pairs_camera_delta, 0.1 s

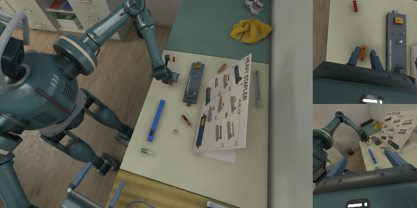R -158 220 527, 42 -71 56, 90 41 -16, 110. L 93 -157 988, 34 -6 94, 89 33 -30, 33. Base. Camera 851, -11 -47 -88

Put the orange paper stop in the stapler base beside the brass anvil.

L: position x=-1 y=+2 z=+2 rotation rx=-0.3 ry=-0.4 rz=-0.1 | base forward=+0 left=+0 turn_left=+0.0
